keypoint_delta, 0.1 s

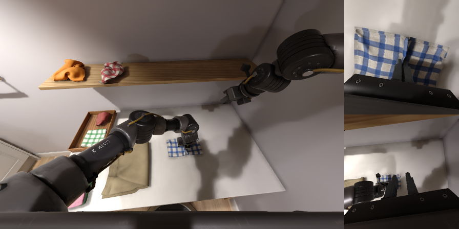R 252 353 408, -14 85 51, 96 0 26, 23. L 86 729 371, -2 98 21, 99 0 11, 3. Base. Head 0 48. Camera 1525, 0 74 67, 100 0 0

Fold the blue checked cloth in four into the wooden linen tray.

R500500501 L499499500505499501496499500 B500500500 E499500
